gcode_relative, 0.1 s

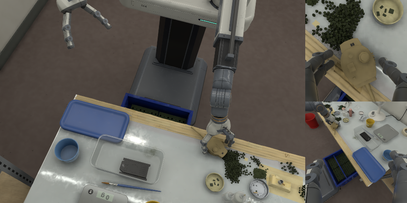R 490 -258 357, 44 60 -67, 84 -53 8, 126, tips 0 -75 146, 12 74 147, -12 74 147. L 614 282 26, 35 25 -90, 59 -81 0, 89, tips 0 54 146, 12 -52 147, -12 -52 147. Camera 1039 67 1039, -47 -7 -88, -27 96 6

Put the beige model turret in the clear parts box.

T2 G91 G1 X0.0 Y0.0 Z0.0 A0.0 B0.0 C0.0 S78.8
T2 M100 (thumb) 0.0 -0.9 0.0
